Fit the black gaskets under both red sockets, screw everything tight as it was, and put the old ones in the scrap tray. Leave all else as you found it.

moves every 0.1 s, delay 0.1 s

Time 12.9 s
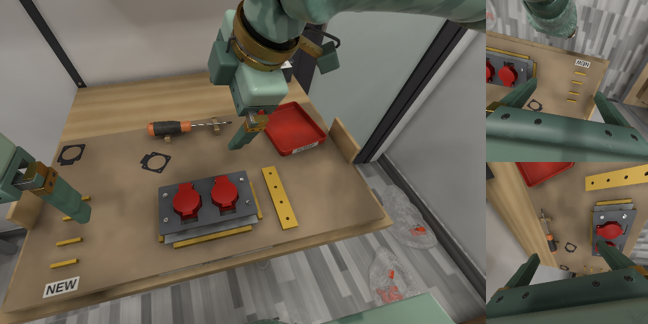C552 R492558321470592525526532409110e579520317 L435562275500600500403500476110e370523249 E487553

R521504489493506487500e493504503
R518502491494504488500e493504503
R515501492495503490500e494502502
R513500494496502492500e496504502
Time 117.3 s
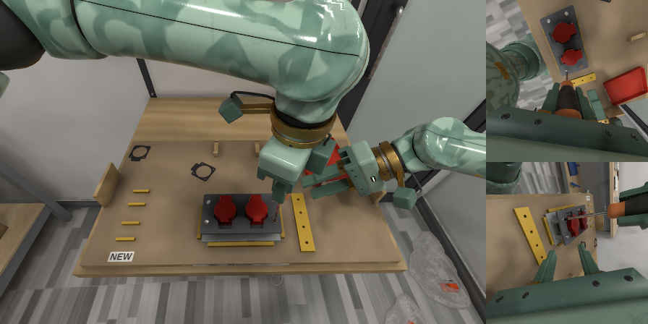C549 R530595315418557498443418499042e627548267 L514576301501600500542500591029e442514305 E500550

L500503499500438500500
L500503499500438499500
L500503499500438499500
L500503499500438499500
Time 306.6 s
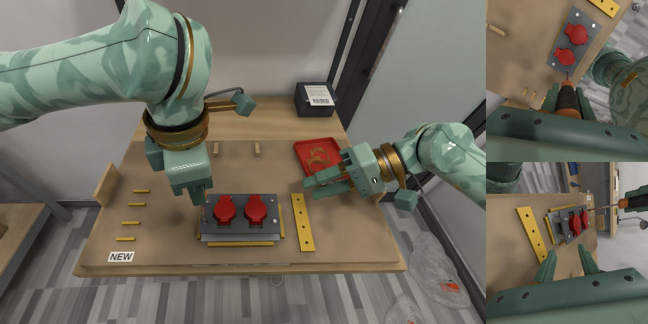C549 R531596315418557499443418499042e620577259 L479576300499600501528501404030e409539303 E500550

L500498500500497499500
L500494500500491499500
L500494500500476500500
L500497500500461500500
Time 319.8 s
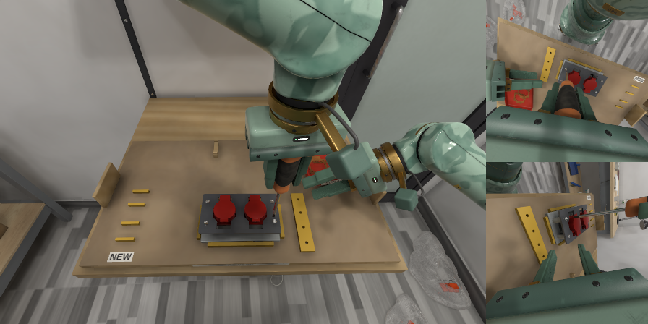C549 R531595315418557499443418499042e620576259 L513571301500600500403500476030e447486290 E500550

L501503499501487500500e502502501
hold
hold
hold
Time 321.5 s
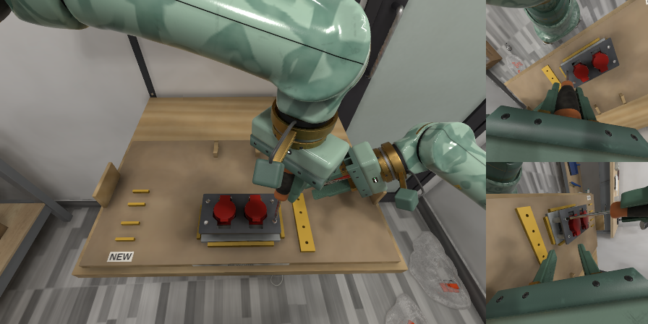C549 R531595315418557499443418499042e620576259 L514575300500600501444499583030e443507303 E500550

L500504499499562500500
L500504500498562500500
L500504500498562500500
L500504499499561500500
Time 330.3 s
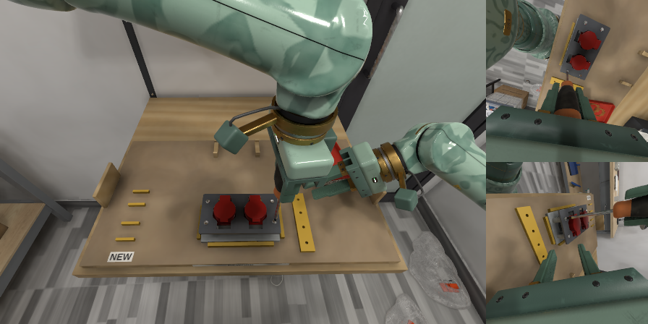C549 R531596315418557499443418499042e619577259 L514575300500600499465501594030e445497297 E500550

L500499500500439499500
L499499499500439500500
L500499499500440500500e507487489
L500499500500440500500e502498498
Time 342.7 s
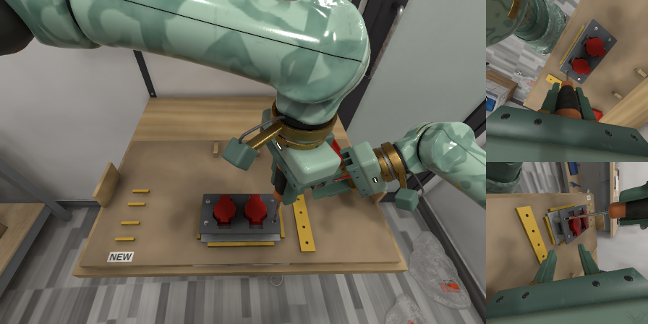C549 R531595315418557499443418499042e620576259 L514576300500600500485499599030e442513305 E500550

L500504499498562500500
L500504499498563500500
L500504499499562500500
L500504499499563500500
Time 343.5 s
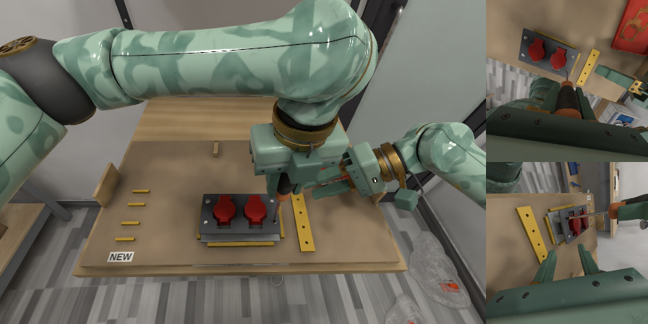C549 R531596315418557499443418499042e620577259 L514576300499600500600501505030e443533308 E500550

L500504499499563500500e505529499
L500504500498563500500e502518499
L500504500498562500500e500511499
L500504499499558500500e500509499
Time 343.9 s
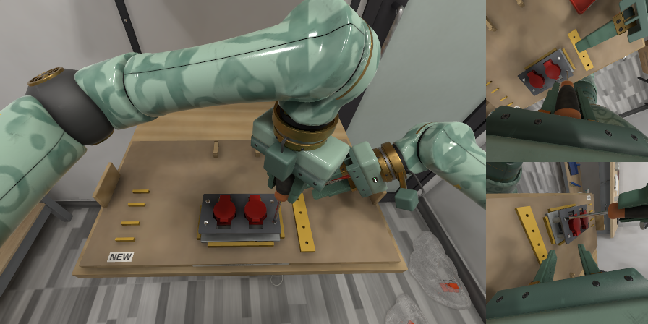C549 R531595315418557499443418499042e620576259 L514576301499600501566501425030e445541308 E500550

L500504499499538500500e499505500
hold
hold
hold
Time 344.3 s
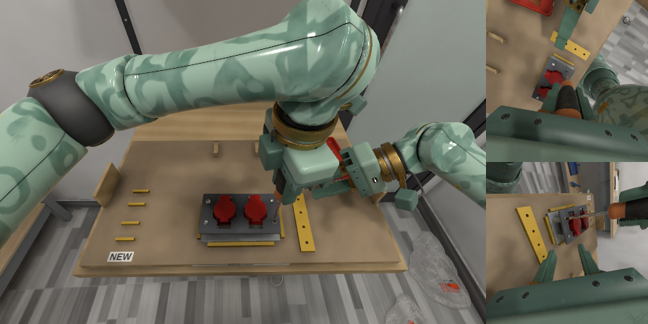C549 R531595315418557499443418499042e620576259 L514576301499600501528501404030e445541308 E500550

L500499499500497500500
L500495499500491499500
L499494499499476499500
L499496499500460500500
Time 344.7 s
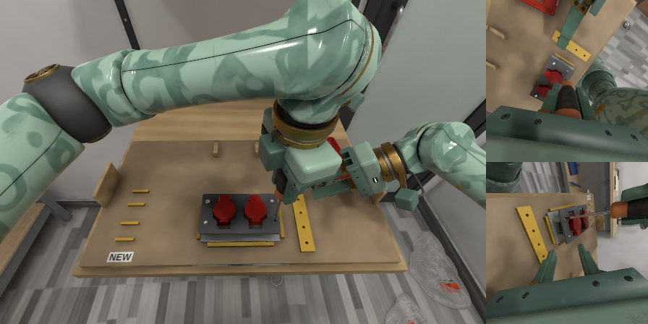C550 R531595315418557499443418499042e620576259 L514575300500600500544500410030e444538308 E500550

L500498500500449500500e496477500
L500499500500443499500
L500499500500440499500
L499499500501439500500
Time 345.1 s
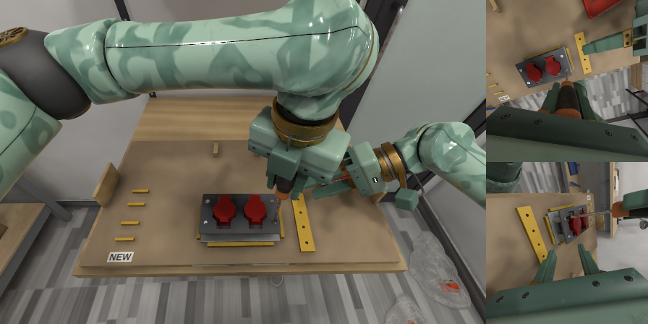C550 R531595315418557499443418499042e620576259 L514574300500600500595500470030e442527308 E500550

L499499499500439500500
L500499499500439500500e498475495
L500499500500439500500
L500499500500440500500
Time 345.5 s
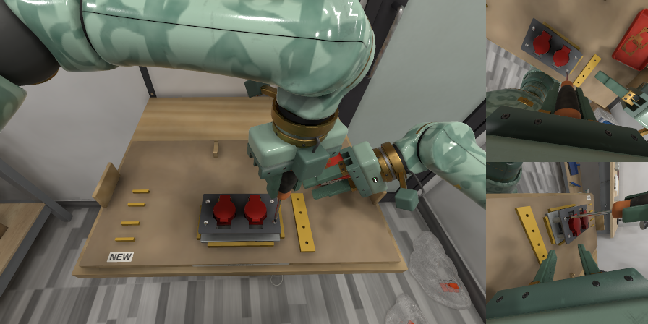C549 R531595315418557499443418499042e620576259 L514574300499600500589501546030e442518306 E500550

L500499499500439499500
L500499499500439499500
L500499500500439500500
L500499500500440500500
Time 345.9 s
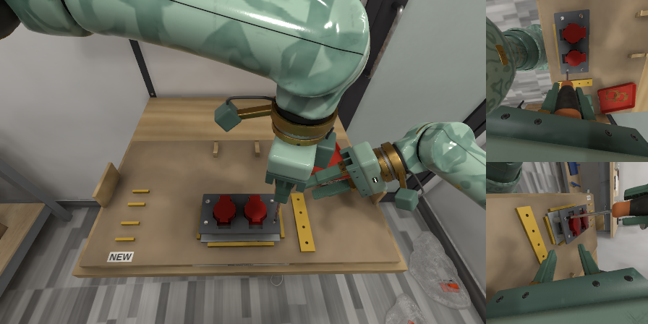C549 R531595315418557499443418499042e620576259 L514575300500600499509501600030e443504301 E500550

L500499499500439500500
L499499499500439500500
L499499499500440500500
L500499500501440500500
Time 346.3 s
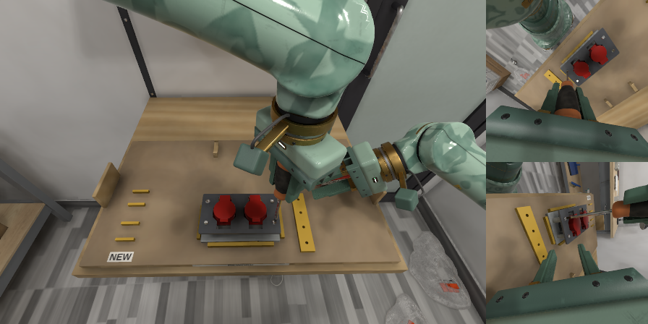C549 R531595315418557499443418499042e620576259 L514575300500600499436501577030e445495296 E500550

L500499500501439499500e508484487
L500499499500439499500e502494495
L499501500500439499500e500500500
L499503500500444500500e502503502
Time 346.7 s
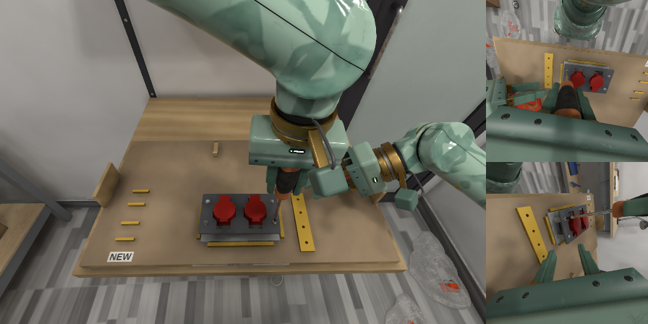C549 R531595315418557499443418499042e620576259 L514575300501600500400501498030e449488291 E500550

L500505499500464500500e501504503
L500506499500490500500e500505504
L500504499500519500500e495512510
L500504499500542500500e491521516
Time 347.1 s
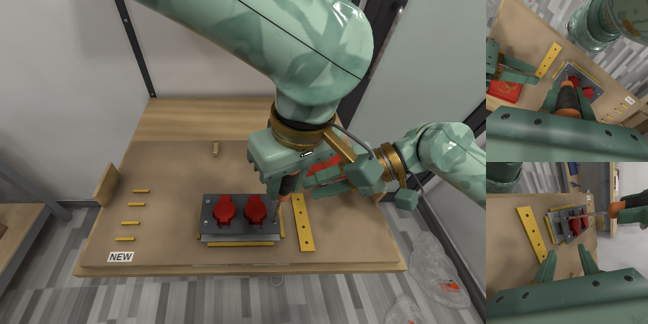C549 R531595315418557499443418499042e620577259 L514576300500600500408500461030e449489292 E500550

L500504500499552500500
L500504500499555500500
L500504500499555500500
L500504499499555500500
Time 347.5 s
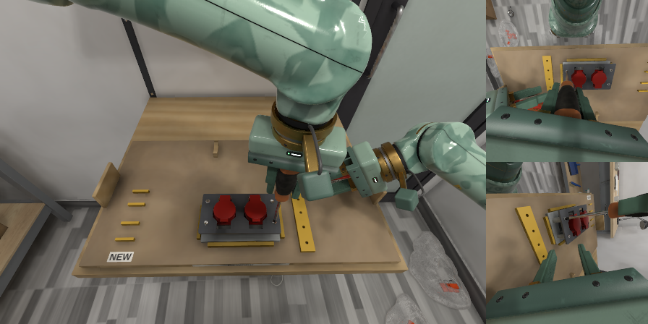C549 R531595315418557499443418499042e620576259 L514576300500600500406500533030e445498298 E500550

L500504500499555500500
L500504499499555500500
L500504499499555500500
L499504499499555500500
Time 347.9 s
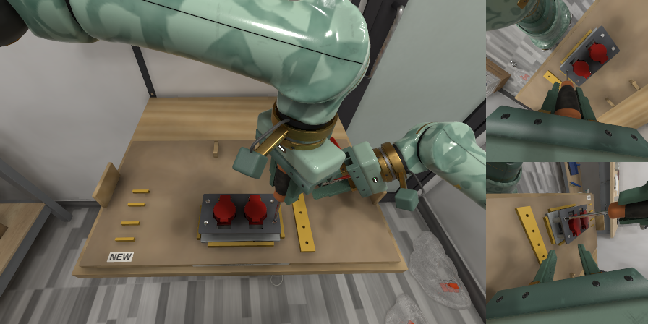C549 R531595315418557499443418499042e620576259 L514576300499600500456499590030e443508303 E500550

L499504500499555500500
L500504500499552500500
L500504500499534500500
L500504499499515500500
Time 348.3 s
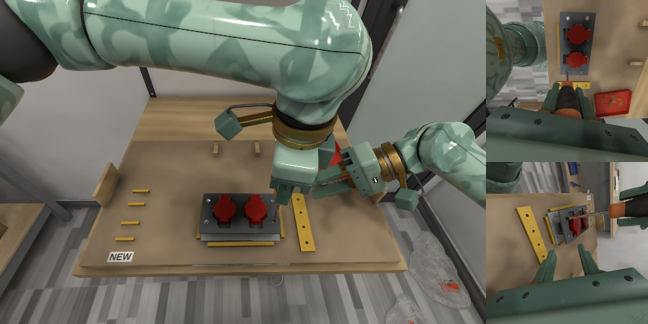C549 R531595315418557499443418499042e620576259 L514576300500600500526500596030e442517306 E500550

hold
hold
L500502499499499500500
L500501499500496500500
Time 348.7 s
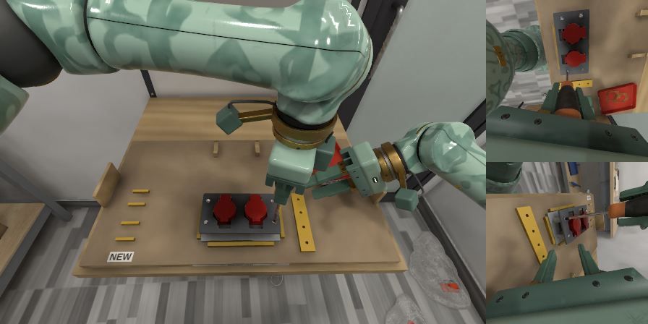C549 R531595315418557499443418499042e620576259 L514576300500600500531500595030e442519307 E500550

hold
L500500499499499500500
L500498499499499500500
L499493499499494499500
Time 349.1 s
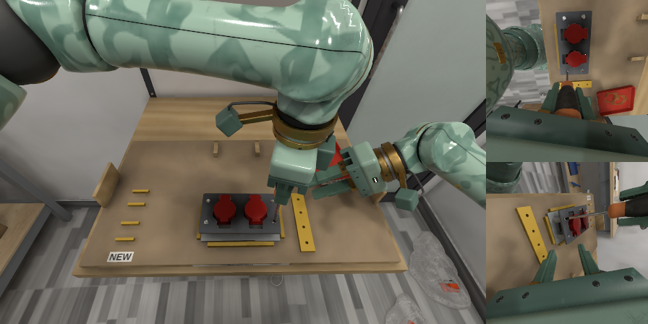C550 R531595315418557499443418499042e620576259 L514576300499600500526500597030e442518306 E500550

L495486501500477499500e494483497
L489481503500459500500e488472492
L480484506500451500500e480469490
L472490509500449500500e473472489
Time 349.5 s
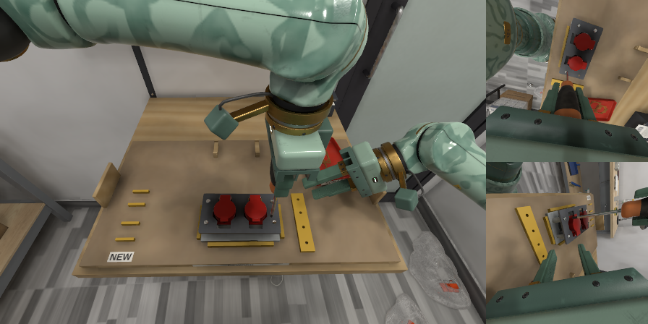C549 R531596315418557499443418499042e619577259 L509570302500600500476501597030e437509304 E500550

L465494511500449500500
L461495512500448500500
L460496512500449500500
L460498512500449500500
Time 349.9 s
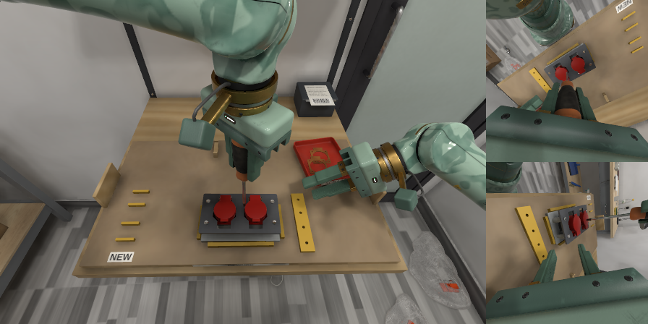C549 R531596315418557499443418499042e620577259 L494568307501600500416501554030e423499297 E500550

L464500511500449500500
L468503510500449500500
L476509507500449500500
L485514505500452500500
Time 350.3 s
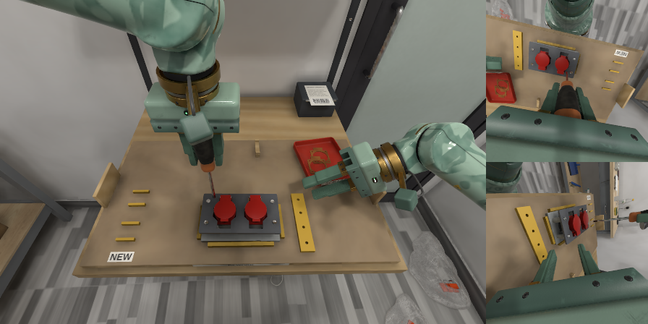C549 R531596315418557499443418499042e620577259 L480570311501600500402501482030e414492291 E500550

L493510502500470501500
L498504500500489501500
hold
hold
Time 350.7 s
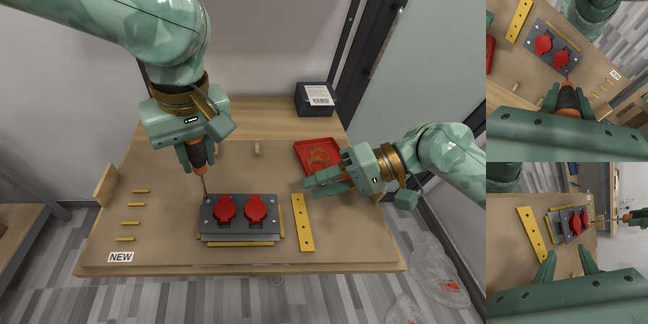C549 R531596315418557499443418499042e619577259 L478573312500600500410500456030e415490290 E500550

L500502500
L501505501500500499500
L501507501
L500507500500504500500
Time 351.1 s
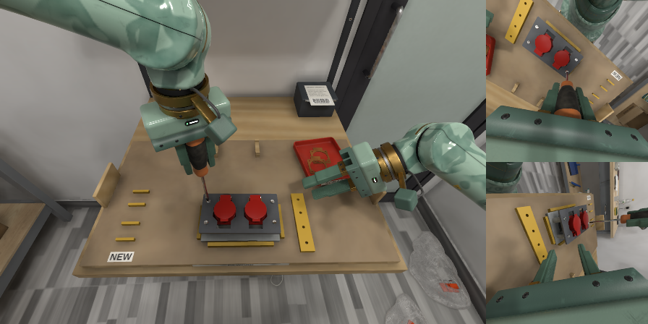C549 R531596315418557499443418499042e619577259 L479575312501600500410501456030e415491290 E500550

L499505499500523500500
L500504499500544500500
L499504499499557500500
L500504500499561500500
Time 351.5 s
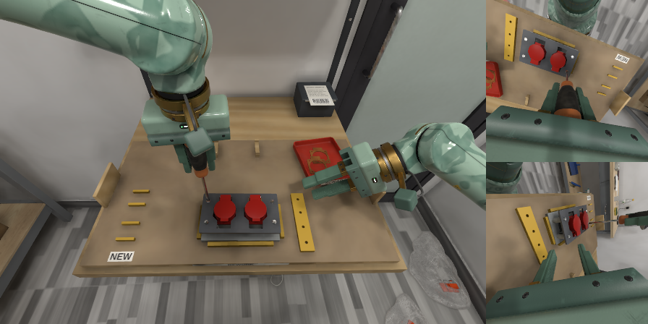C549 R531596315418557499443418499042e619577259 L479575312500600500400500508030e412498294 E500550

L500504499499562500500
L500504499499562500500
L499504499499561500500
L499504499499561500500
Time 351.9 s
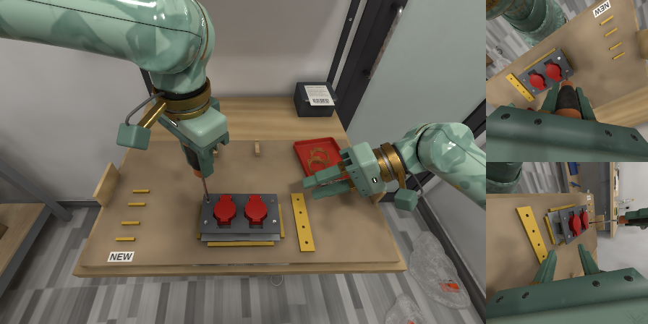C549 R531596315418557499443418499042e619577259 L479575312500600500444500583030e409508298 E500550

L500504499499562500500
L500504499499563501500
L500503500499561500500
L500503499499562500500
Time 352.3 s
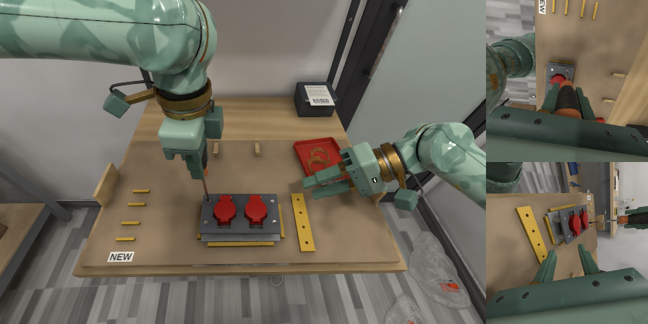C549 R531596315418557499443418499042e619577259 L479575312499600500529500596030e407518300 E500550

L500503499499562500500
L500503499499562500500e499529505
L500503499499561500500
L500503499499561500500
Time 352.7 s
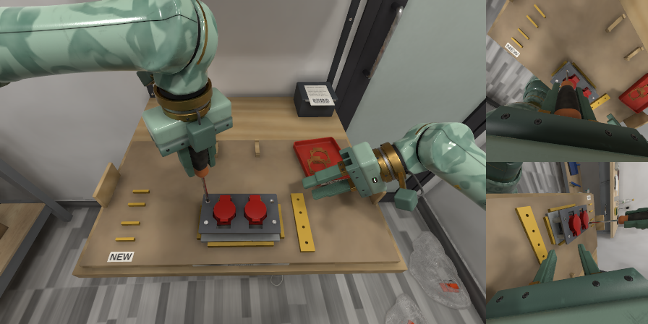C549 R531596315418557499443418499042e619577259 L479575312499600500593501537030e408528302 E500550

L500503499499562500500
L500503499499562499500e503531502
L500503499499562499500
L500503500499562499500
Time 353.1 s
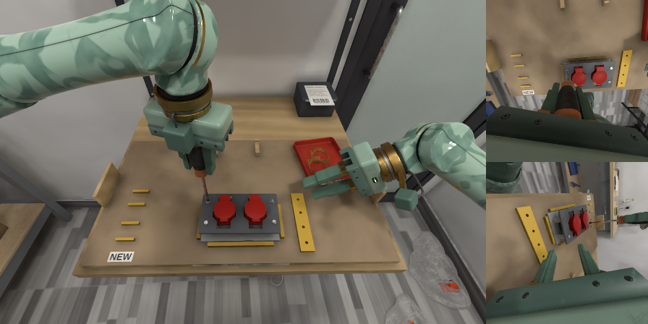C549 R531596315418557499443418499042e620577259 L479575312499600501587501451030e409538303 E500550

L500503500499562500500e502514500
L500503500499558500500e500508500
L500503499500537500500
hold
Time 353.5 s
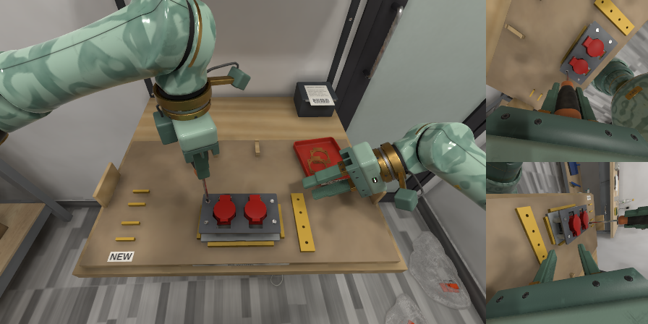C549 R531595315418557499443418499042e620576259 L479575312500600500533501406030e410541304 E500550

hold
hold
L500498500499497499500
L500494500499490499500
L500493500500475500500
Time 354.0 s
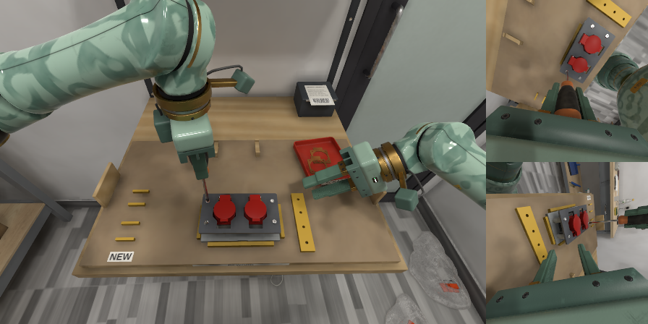C550 R531595315418557499443418499042e620576259 L479575312500600500531500405030e410540303 E500550

L500496499501460500500
L500498499501448500500
L500499500500442499500
L499499500500440499500
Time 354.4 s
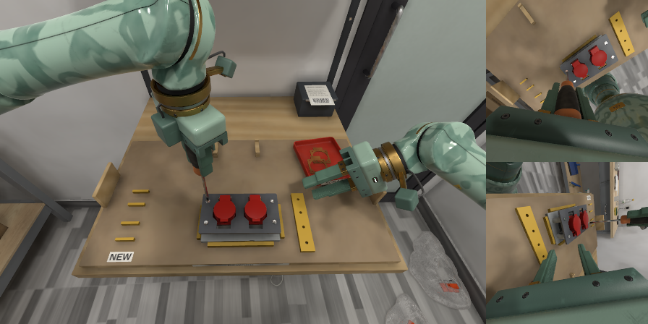C549 R531595315418557499443418499042e620576259 L479574312500600501581501441030e408531303 E500550

L499499500500439500500
L500499499500440500500
L500499499500439500500
L500500499500439500500
